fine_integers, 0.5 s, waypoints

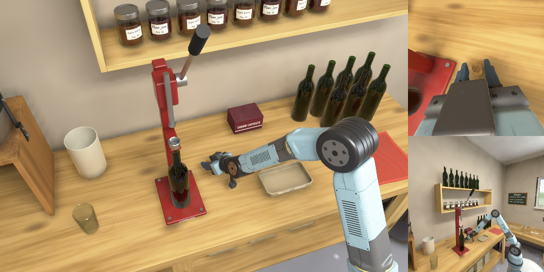R 845 -282 49, 74 -27 -62, -34 -94 0, 38. Camera 438 499 1148, 33 -60 -73, -89 -46 -2
84457,-28177,4919,26531,-4603,12933,3780

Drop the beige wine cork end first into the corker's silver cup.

84935,-28357,4051,26517,-4608,12954,1279
